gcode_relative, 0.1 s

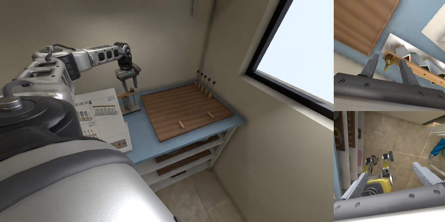R 249 -205 406, 0 0 -100, 0 -100 0, 110. L 399 622 154, 0 1 -100, -100 8 0, 52. Base. Head 43 44. Camera 100 56 541, 53 49 -69, 68 -73 0

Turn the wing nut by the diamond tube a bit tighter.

T2 G91 G1 X0.3 Y-0.2 Z0.1 A0.0 B0.0 C10.3 S51.6
